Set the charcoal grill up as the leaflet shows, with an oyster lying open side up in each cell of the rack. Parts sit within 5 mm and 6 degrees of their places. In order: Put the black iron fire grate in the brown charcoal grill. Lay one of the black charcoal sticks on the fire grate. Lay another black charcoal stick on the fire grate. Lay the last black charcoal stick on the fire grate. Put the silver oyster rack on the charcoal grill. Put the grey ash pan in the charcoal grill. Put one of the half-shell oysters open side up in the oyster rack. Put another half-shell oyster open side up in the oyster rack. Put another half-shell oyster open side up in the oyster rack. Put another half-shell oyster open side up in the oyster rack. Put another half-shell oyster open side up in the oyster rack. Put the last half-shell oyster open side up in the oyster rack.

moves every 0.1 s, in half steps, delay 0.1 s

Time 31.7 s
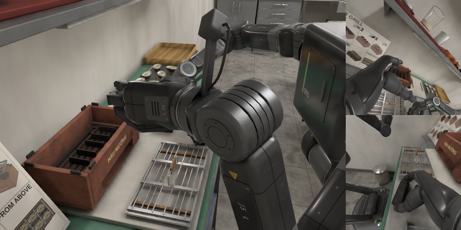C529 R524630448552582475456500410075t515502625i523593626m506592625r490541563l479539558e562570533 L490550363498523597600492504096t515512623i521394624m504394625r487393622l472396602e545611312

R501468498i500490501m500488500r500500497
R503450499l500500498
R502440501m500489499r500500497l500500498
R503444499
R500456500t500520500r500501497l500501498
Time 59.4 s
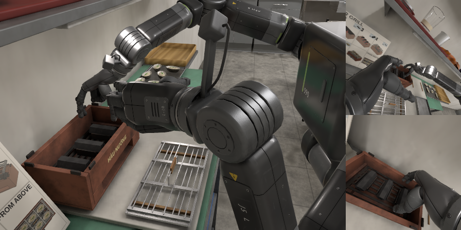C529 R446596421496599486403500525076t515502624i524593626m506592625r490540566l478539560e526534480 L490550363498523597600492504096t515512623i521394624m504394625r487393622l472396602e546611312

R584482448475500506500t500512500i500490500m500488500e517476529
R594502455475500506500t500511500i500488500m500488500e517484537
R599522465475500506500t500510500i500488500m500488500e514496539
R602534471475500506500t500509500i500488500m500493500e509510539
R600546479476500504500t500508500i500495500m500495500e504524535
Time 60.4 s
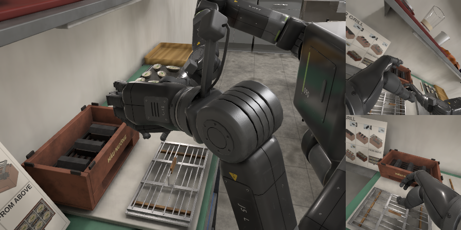C529 R489603402487586451403499524028t515525624i524568625m506568625r490540566l478539560e530537494 L490550363498523597600492504096t515512623i521394624m504394625r487393622l472396602e545611312

R544554490490500501500t500499500i500500501m501500500r500500501
R519540493
R505524496
hold
hold
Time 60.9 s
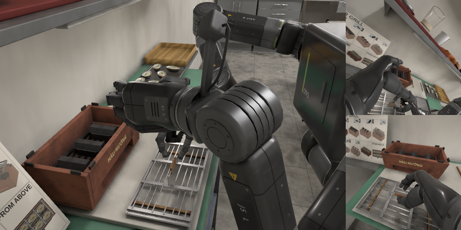C529 R498615400486582445403500525025t515527624i524567626m507567625r490540566l478539560e527549494 L490550363498523597600492504096t515512623i521394624m504394625r487393622l472396602e545611312

Ri500500499
hold
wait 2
R503514502
R503532502e496522495
R503540502e495526497
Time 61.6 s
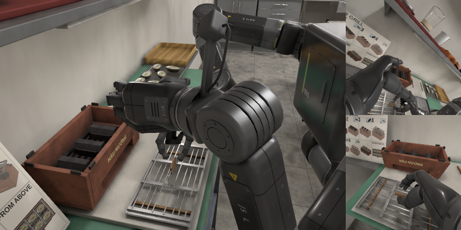C529 R498617400486582445403500525025t515527624i524567625m507567625r490540566l478539560e527550493 L490550363498523597600492504096t515512623i521394624m504394625r487393622l472396602e545611312

R502530501e496520495
R502518501
hold
hold
Rt500502500i500499500m499498500
Rt500504500i500496500m499496500
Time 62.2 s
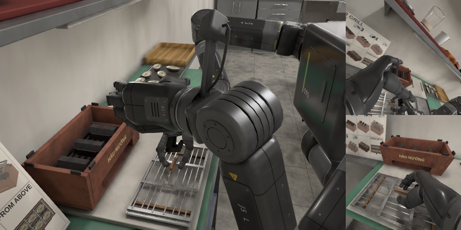C529 R498623399486582445403500525025t515527624i524567625m507567625r490540566l478539560e526554492 L490550363498523597600492504096t515512623i521394624m504394625r487393622l472396602e545611312

Rm500496500
Rt500503500i500496500m500496500
Rt500503500i500496500m500496500
Rt500503500i500496500m500496500
Rt499503500i500496500m500495500
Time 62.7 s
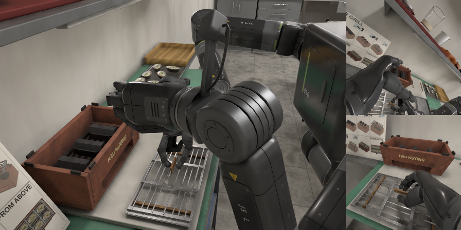C529 R498623399486582445403500525014t516532624i524561625m506560625r490540566l478539560e526554492 L490550363498523597600492504096t515512623i521394624m504394625r487393622l472396602e545611312

Rt499503500i500496500m500495500
Rt500503500i500496500m500495500
Rt500503500i500496500m500495500
Rt500504500i500495500m500501500
Ri500495500
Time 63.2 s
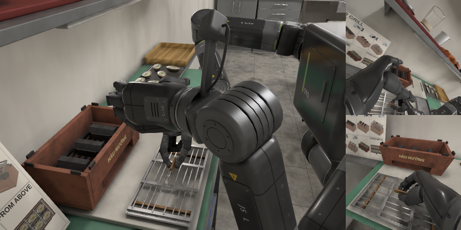C529 R498623400486582445403500525004t515536624i524555625m506555626r490540566l478539560e526554492 L490550363498523597600492504096t515512623i521394624m504394625r487393622l472396602e545611312

Rt500503499i499498499m500496498r500500499
Rt501511496i498494497m499491497r500500497l501500498
Rt502518492i497490495m499488495
Rt503521491i497489495r500500497l501500497
R503496502m499489495r500500497
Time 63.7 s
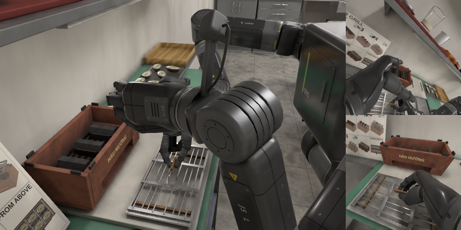C529 R498623399486582445403500525001t515538624i524554625m506554625r490540564l479539558e526554492 L490550363498523597600492504096t515512623i521394624m504394625r487393622l472396602e545611312

R503484502r500500497l501500497
R503468502r500500497
R502446501r500500497l500500498
R501436503l500500498e509452508
R501436503m501489494r500501497l500500498e510452506
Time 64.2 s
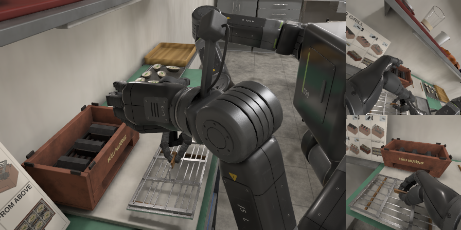C529 R499617399486582445403500525001t514538623i523554625m505553626r490540560l479539554e526551493 L490550363498523597600492504096t515512623i521394624m504394625r487393622l472396602e545611312

R501450503e509462505
R501470503e505478503
Rt502520492r500501499l500501499
hold
R503494502
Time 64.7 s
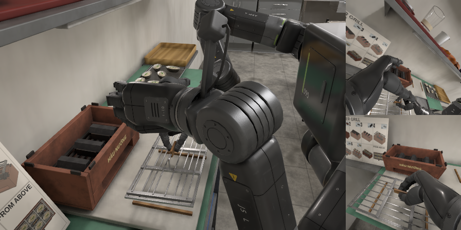C529 R498609399486582445403500525001t515538624i523554625m507553625r490541557l479540552e528544494 L490550363498523597600492504096t515512623i521394624m504394625r487393622l472396602e545611312

Rr499501499l500501499
hold
hold
hold
R490478505
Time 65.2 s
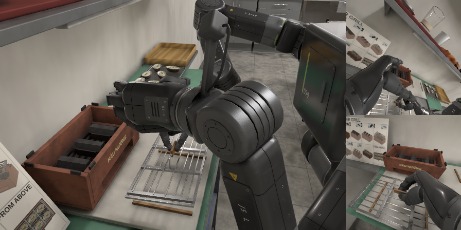C529 R499609399486582445403500525001t515538624i523554625m507553625r490542556l478541551e528544494 L490550363498523597600492504096t515512623i521394624m504394625r487393622l472396602e545611312

R475460510
R456436515
R447426517e521454515
R437414518502500501500e523444512
R434416520503500499500e522448506
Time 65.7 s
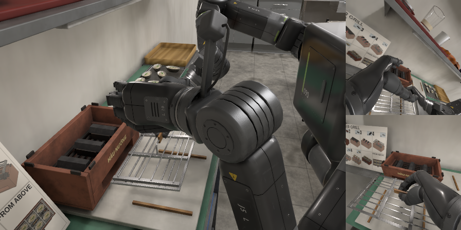C529 R489598402486582445403500525001t514538624i523554625m507553625r490542556l478541551e531538497 L490550363498523597600492504096t515512623i521394624m504394625r487393622l472396602e545611312

R423436523e513468501
R412458525e503488495
R402478529503502499500e495500490
R399490530t503521492i499491497m498488494r500501500l500501500e489508484
R401494528
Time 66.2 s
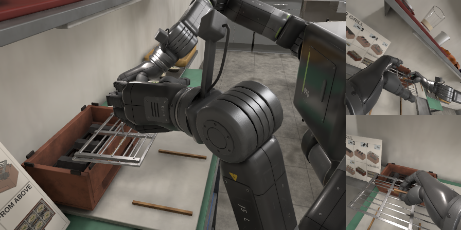C529 R468587407487584447403501525001t514538624i523554625m507553625r490542556l478541551e533531497 L490551363498523597600492504096t515512623i521394624m504394625r487393622l472396602e545611312

R401494528502500501500
R406494527
R414494525502500501500e479520466
R434494520502502501500
R456494515502502501500
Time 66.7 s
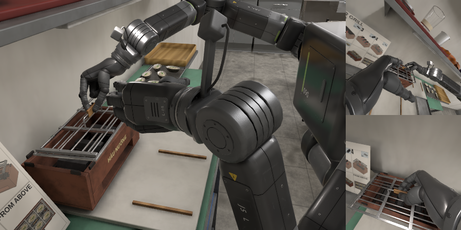C529 R444587413488585448403501525001t515538624i524553625m507553626r490543556l478542551e528536491 L490551363498523597600492504096t515512623i521394624m504394625r487393622l472396602e545611312

R480494506
R495494504
hold
hold
hold
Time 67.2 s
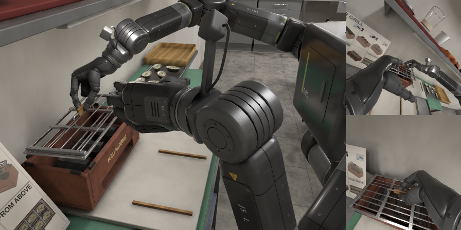C529 R439587414487585449403500525001t515538624i524553625m507553626r490543556l478542551e527538488 L490550363498523597600492504096t515512623i521394624m504394625r487393622l472396602e545611312

R502502504499502494500t504521491m498487492
R501510503498504487500
R501518503498504487500
R502518501498502492500
R501514498
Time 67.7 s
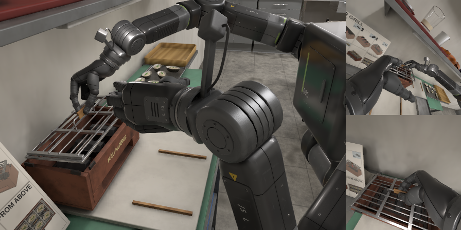C529 R439590414492585448404507527000t516538624i524553625m508553625r490543556l478542551e526540486 L490551363498523597600492504096t515512623i521394624m504394625r487393622l472396602e545611312

R500506496
R500502496497500501500
R502506501494500501500
R501506506493500503500
R499504509
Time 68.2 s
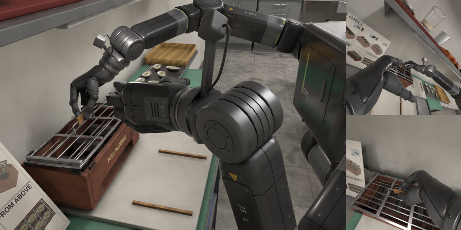C529 R439593413492584446404508527001t516538624i524553625m508553625r490543556l478542551e525542485 L490550363498523597600492504096t515512623i521394624m504394625r487393622l472396602e545611312

R500502507499502506500
R506502506501502510500e503494507
R511506502503500514500e505490508
R512506500502500515500e505490508
R510504499
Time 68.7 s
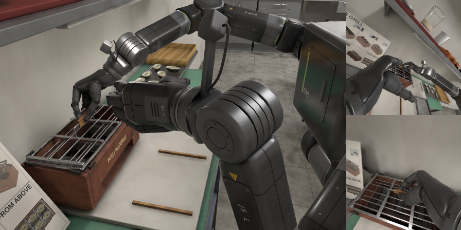C529 R439595414485583447404501528000t515538624i524553625m508553625r490543556l478542551e526542487 L490550363498523597600492504096t515512623i521394624m504394625r487393622l472396602e546611312

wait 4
R503498502t502511496i499496498m498493496
Rt499500500i500499500m500499500
Rt500499500i500501500m500501500
Rt500499500i500502500m500501500
Rt500498499m500502499
Rt500498500i500503500m500502500
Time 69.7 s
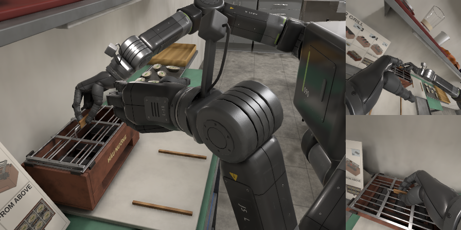C529 R439596414483583447404498528005t515535624i525555626m508555626r490543556l478542551e526541488 L490550363498523597600492504096t515512623i521394624m504394625r487393622l472396602e546611312

Rt500492500i500509500m500511499r500499502l501498502
Ri499510500m499511500r500498506l500499503
Rt500495500m498508500l501498505
Rr500499503
Rm499500500r500500502
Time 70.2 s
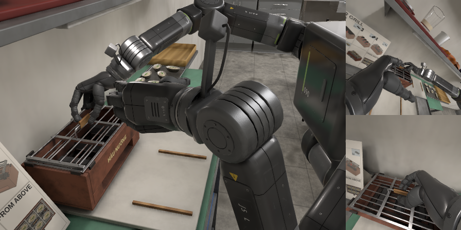C529 R439596413483583447404498528023t515528624i524565625m507566625r490541561l478540554e526541488 L490550363498523597600492504096t515512623i521394624m504394625r487393622l472396602e546611312

Rr500500502l500500502
R505488503
R506468506502500501500r500500502l500500502
R516458524505500503500t500494500i500506500m500506500r500500502
R533464553509500505500t500491500i500509500m500509500r500500502
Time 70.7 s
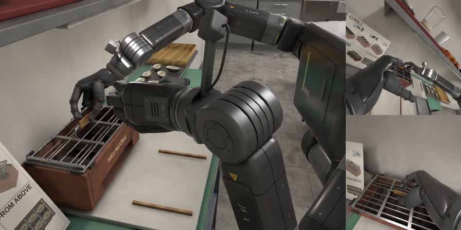C529 R440593414483583447404498528024t515528624i524566625m506566625r490541564l478540558e527540489 L490550363498523597600492504096t515512623i521394624m504394625r487393622l472396602e546611312

R549484580512502507500l501500501e542472573
R560502593514502508500e548478579
R562514594516502508500
R562520597516502508500
R562524597516502508500
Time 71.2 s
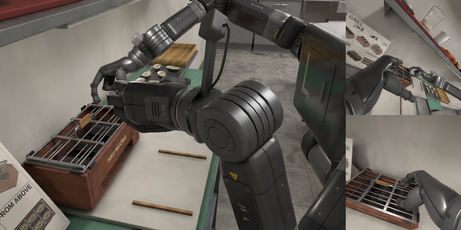C529 R452592434476587457405488529041t515519624i524575625m506575625r490541566l479540559e536535505 L490550363498523597600492504096t515512623i521394624m504394625r487393622l472396602e545611312

R563526595516502508500e560510575
R560526593516502508500e561514568
R560526593516502508500e567516567
R562532594515502507500e571526565
R562530594515500507500e575532561
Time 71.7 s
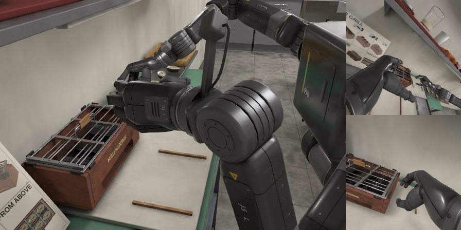C529 R466599458469590470407477528041t515519624i524575625m506575625r490541566l479540559e551539523 L490550363498523597600492504096t515512623i521394624m504394625r487393622l472396602e545611312

R561532592516500508500e583550563
R559532591516502508500
R561532592516504508500
R559530591516502508500
R559530591516502508500
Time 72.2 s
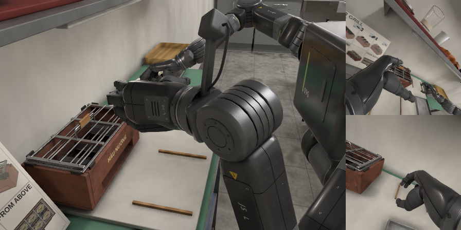C529 R480607482462591483409467526041t515519624i524575625m506575625r490541566l479540559e572549538 L490550363498523597600492504096t515512623i521394624m504394625r487393622l472396602e545611312

R555530586514502508500
R550528575512502507500
R536520555510500504500
R522510533506500501500
hold
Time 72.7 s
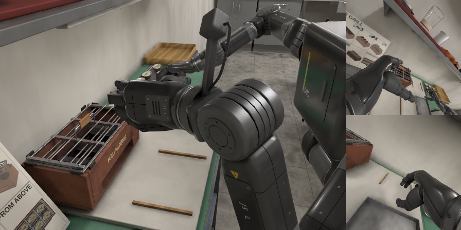C529 R492613500457590492411460523041t515519624i524575625m506575625r490541566l479540559e594558544 L490550363498523597600492504096t515512623i521394624m504394625r487393622l472396602e545611312

R501500503
hold
R500498500
hold
hold
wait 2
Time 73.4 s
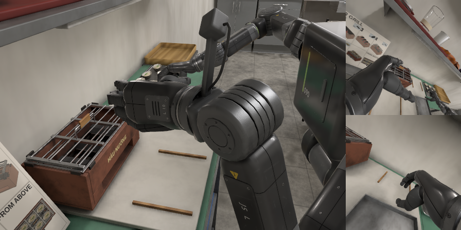C529 R492614502457590493411459523041t515519624i524575625m506575625r490541566l479540559e597559544 L490550363498523597600492504096t515512623i521394624m504394625r487393622l472396602e545611312

R499498497
R498498496
hold
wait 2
B499500500
B492501500
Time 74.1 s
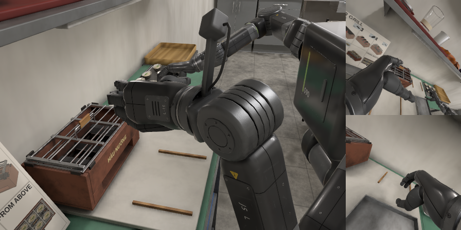C529 R492614501457590493411459523041t515519624i524575625m506575625r490541566l479540559e596559544 L490550363498523597600492504096t515512623i521394624m504394625r487393622l472396602e545611312

R501498498 B480503500
B465505501
B454507501
B445508501
B442509501
